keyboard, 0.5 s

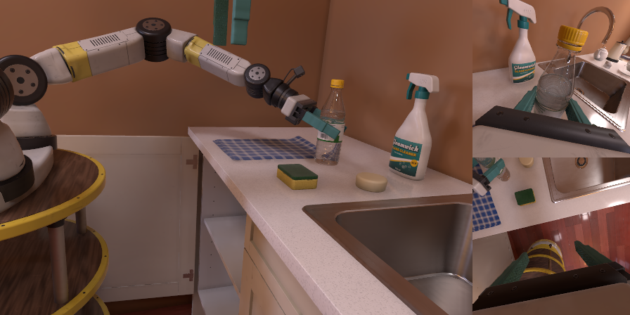R -15 -30 637, 0 100 0, 29 0 -96, 110. L 271 167 879, 79 40 -47, -51 0 -86, 59. Camera 1191, 2 28 96, 100 -6 0

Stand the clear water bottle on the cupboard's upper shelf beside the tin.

L> r14 x10
